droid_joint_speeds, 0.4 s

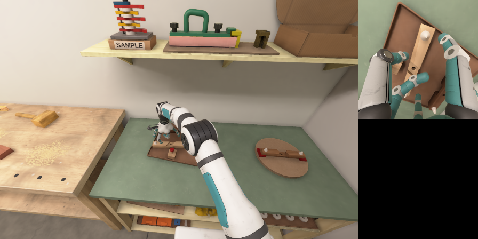R joints -28 60 55 0 64 60, 687 338 93, 0 1 -100, 84 -54 0, 158, tips 0 -45 147, 77 -31 149, 74 101 122, -55 75 146, 13 4 123. Torso joints 781. Base. Camera 28 196 830, 76 6 -65, 8 -100 0

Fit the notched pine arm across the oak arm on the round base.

[0.00, 0.09, 0.04, 0.00, -0.12, -0.03, 0.00, 0.000, 0.000, 0.000, 0.000, 0.000, 0.000, 0.000, 0.000, 0.000, 0.000, 0.000, 0.000, 0.000, 0.000, 0.000, 0.000, 0.000, 0.000, 0.000]
